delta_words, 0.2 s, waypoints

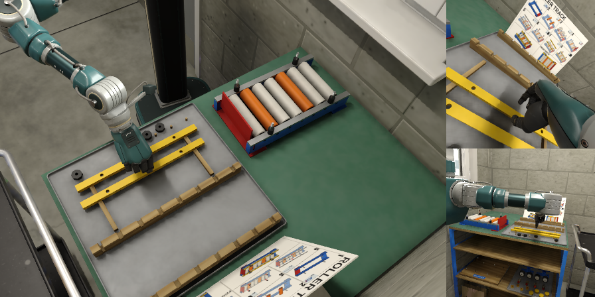R -162 944 512, 0 100 0, 57 0 -82, 15, tips 15 26 125, 15 68 126, 7 43 74, -10 40 66, -21 39 60. Base. Camera 1013, 5 86 51, 100 -5 0

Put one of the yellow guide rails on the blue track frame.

R down 6 away 1 tipaway 0 close 1t500500500i500499500m499500500r500500500l500500500 B500500500
